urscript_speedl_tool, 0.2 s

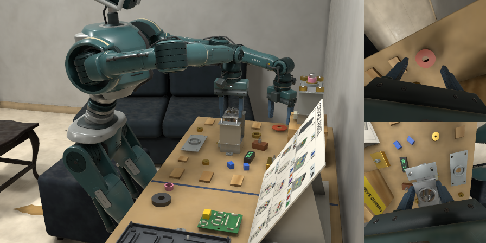R 156 506 1348, 1 100 0, -96 1 28, 53. L 369 597 1531, -1 100 1, 58 1 -81, 83. Base. Camera 649, -1 37 93, 100 3 0

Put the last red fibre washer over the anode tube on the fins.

speedl(in_tool([0.000, -0.001, 0.009, 0.00, 0.00, 0.00]), a=5) # right
rq_move(156) # right
speedl(in_tool([0.000, 0.000, 0.000, 0.00, 0.00, 0.00]), a=5) # left
rq_move(63) # left
set_base([0.000, 0.000, 0.00])
